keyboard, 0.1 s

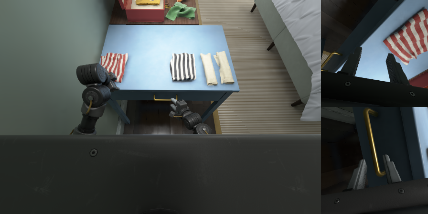R 79 757 366, -42 51 75, 0 -83 56, 34. L -240 575 386, 4 91 41, -51 -34 79, 50. Base. Head 0 66. Camera 1488, 0 91 41, 100 0 0

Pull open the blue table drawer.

R> a3 f3 w5
